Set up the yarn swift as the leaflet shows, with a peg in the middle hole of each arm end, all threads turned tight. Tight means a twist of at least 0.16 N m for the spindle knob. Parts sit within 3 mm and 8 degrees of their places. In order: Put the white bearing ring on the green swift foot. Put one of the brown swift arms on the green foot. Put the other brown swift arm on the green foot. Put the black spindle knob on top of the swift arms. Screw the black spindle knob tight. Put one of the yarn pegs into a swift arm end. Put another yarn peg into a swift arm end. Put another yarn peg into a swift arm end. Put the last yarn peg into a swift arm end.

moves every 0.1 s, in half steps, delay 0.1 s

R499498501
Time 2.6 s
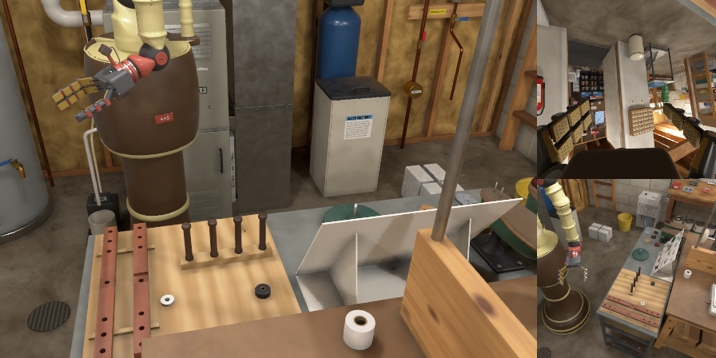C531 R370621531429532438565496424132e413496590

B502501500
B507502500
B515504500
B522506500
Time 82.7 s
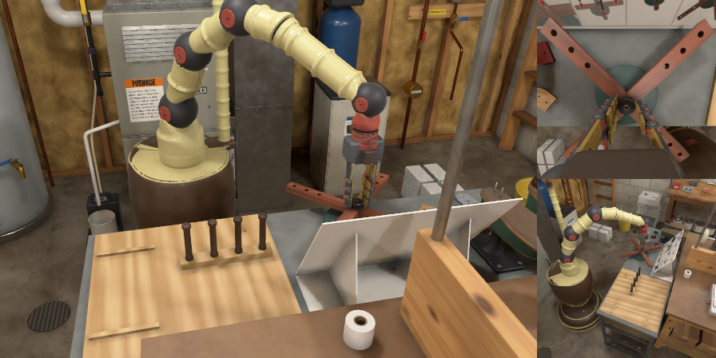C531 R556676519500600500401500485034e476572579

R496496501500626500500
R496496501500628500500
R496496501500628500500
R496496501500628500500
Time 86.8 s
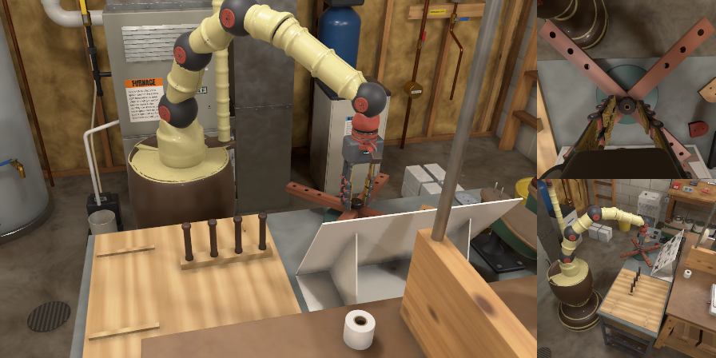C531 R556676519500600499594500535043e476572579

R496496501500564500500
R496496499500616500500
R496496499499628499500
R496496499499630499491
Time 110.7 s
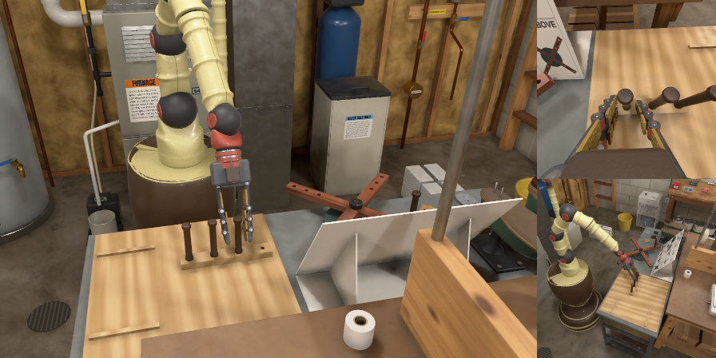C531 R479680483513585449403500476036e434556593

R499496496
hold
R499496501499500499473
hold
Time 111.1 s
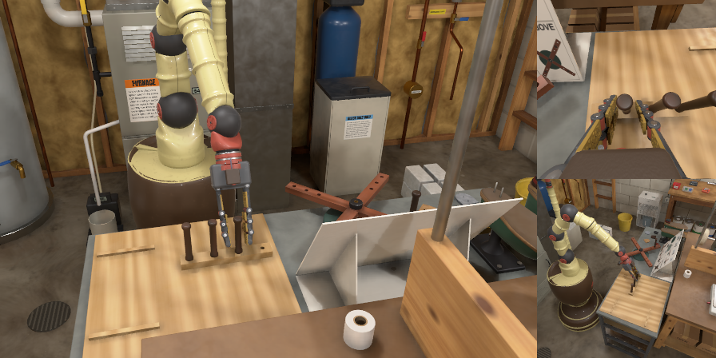C531 R479680482513585449403500476036e435556592

hold
hold
hold
hold
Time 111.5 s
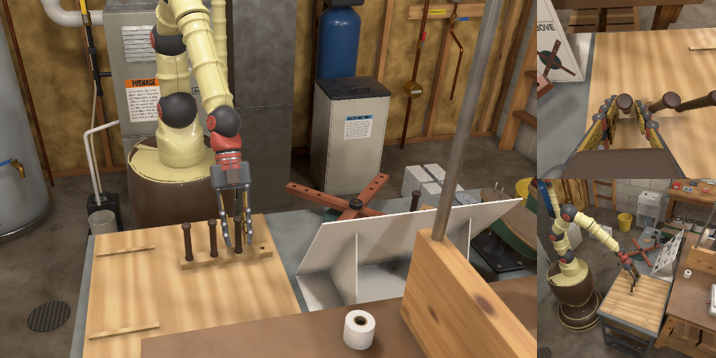C531 R479680482513585448403500476029e435556592

hold
hold
hold
hold
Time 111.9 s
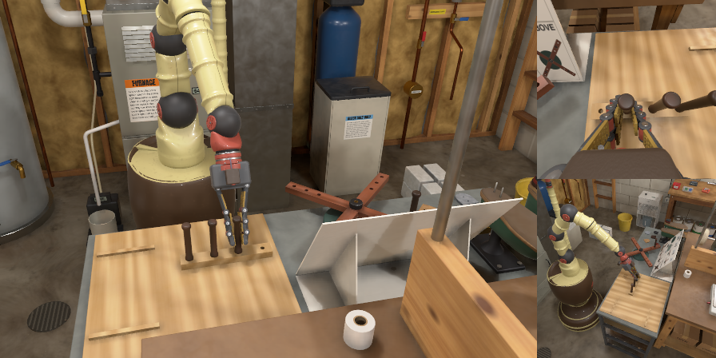C531 R479680482513585448403500476015e435556592

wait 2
R499478501
R503458503
R516444513500498500500
R533448527500494500500
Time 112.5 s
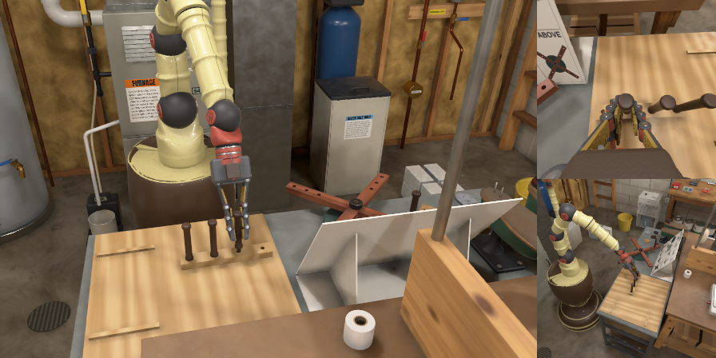C531 R480675482513585448403500476015e434555594

R562456545500488500500
R587464563501484499500
R599468573501480499500
R604472575501478499500
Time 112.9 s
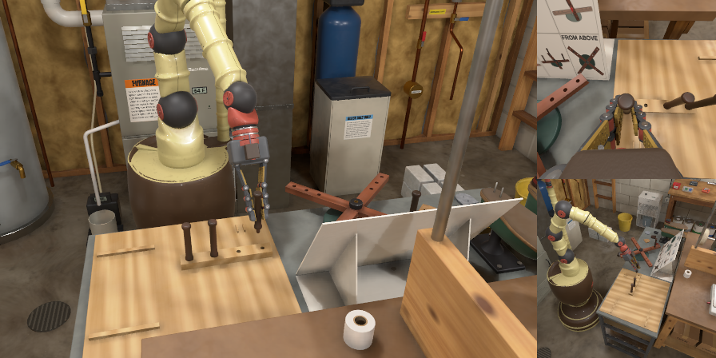C531 R493667492517584449405500468015e433553601

R604478575501476499500
R604480575501476499500
R602480576501474499500
R604480577501474499500
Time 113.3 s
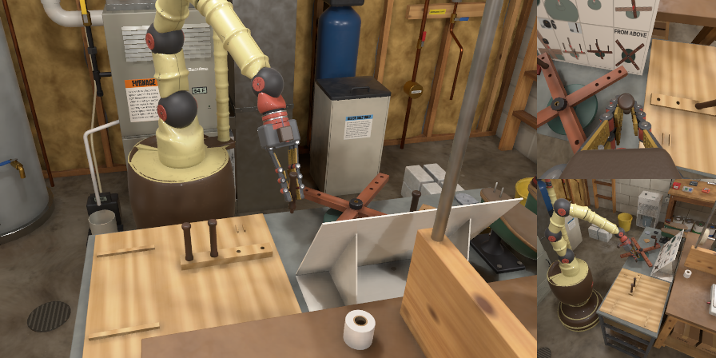C531 R515663507525585453412500453015e435552605

R604480577501474499500
R605482576501474499500
R604482575501472499500
R605484576503472497500
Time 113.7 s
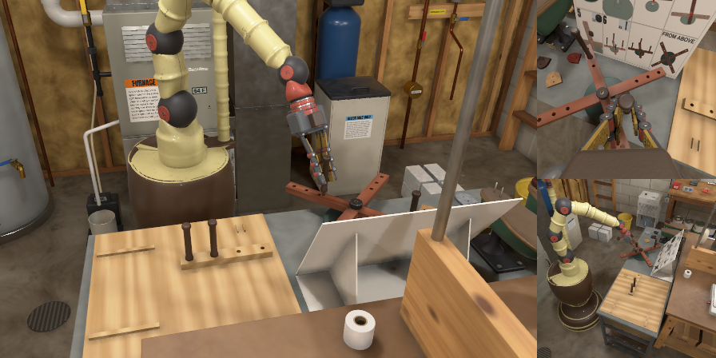C531 R536659522532585458421499439015e438552607

R604484577503474497500
R604486577501476499500
R602490576501476499500
R601500575501478499500
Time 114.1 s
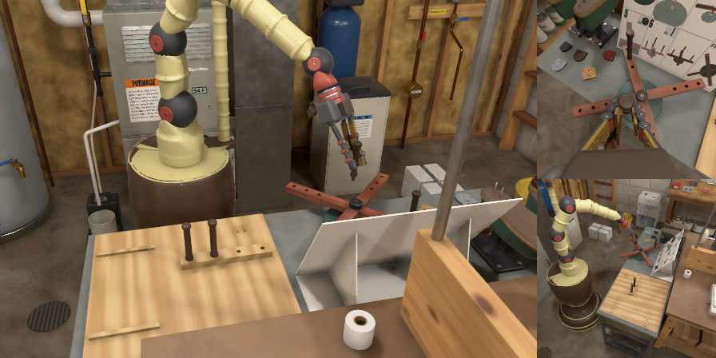C531 R558657538539585464433500426015e446553606

R587516563500482497500
R568532551500486497500
R541540532501490496500
R518536515501494499500
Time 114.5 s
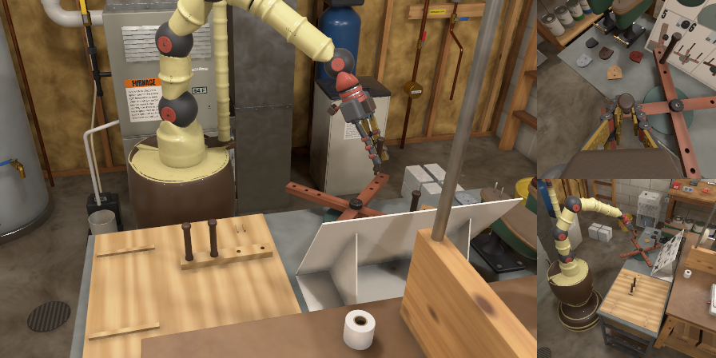C531 R574661550543585469441500419015e456556606

R503520506
R499506501
hold
hold
hold
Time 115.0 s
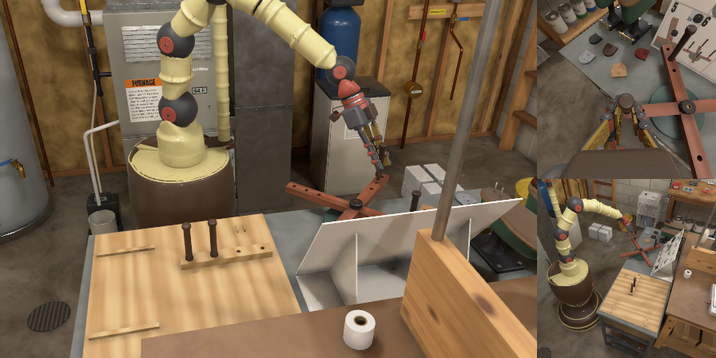C531 R576666551544585470443500418015e459557605

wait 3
R496498501
R496502501
R496504501
R496504501
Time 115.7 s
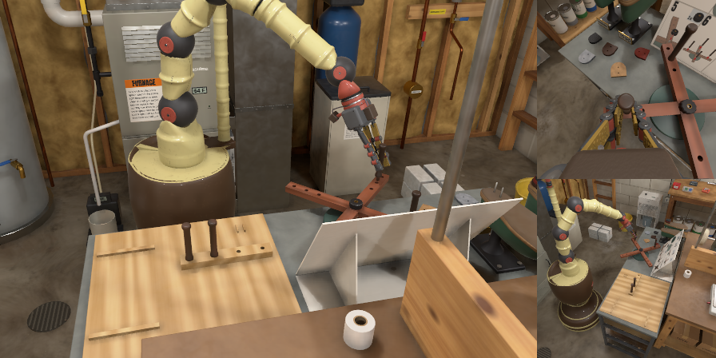C531 R576666551544585470443500418015e459557605

R496506501
R496506501
R496508501
R496506501
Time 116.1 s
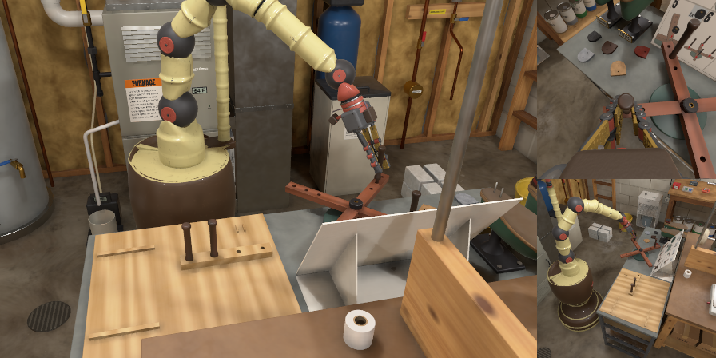C531 R576668551544585470443500418015e460558605

R496506501
R497506500
R496506501
R496506501
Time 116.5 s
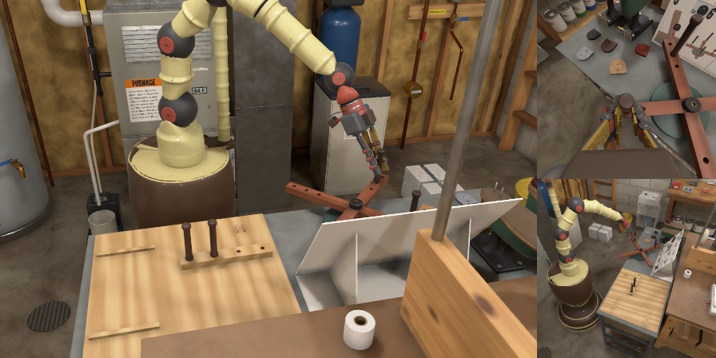C531 R575670551544585470443501418015e460558605

R496504501
R496504501
R496504501
hold
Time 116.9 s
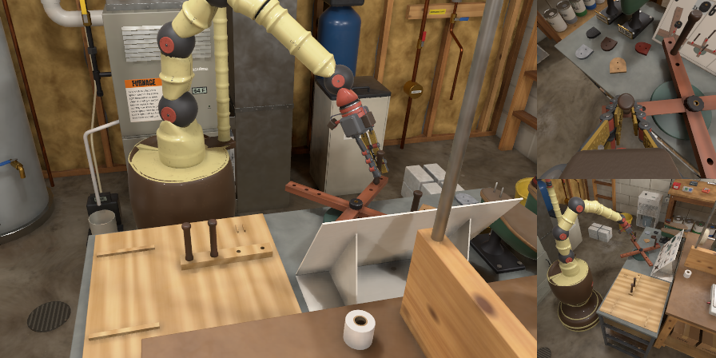C531 R575672551544585470443501418015e461559604

hold
hold
R497494500500500500521
hold
R497496500
